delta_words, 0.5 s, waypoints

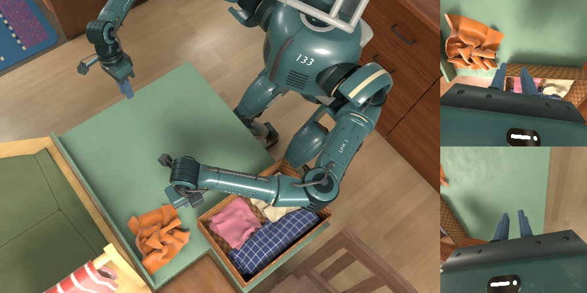R -231 1093 677, 20 94 -27, -63 34 70, 20. L -28 1083 346, 5 100 4, 86 -7 50, 30. Base. Camera 1212, 4 91 42, 100 -4 0

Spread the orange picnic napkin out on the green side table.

R right 0 L left 15 down 13 near 3 tipaway 3 cw 32
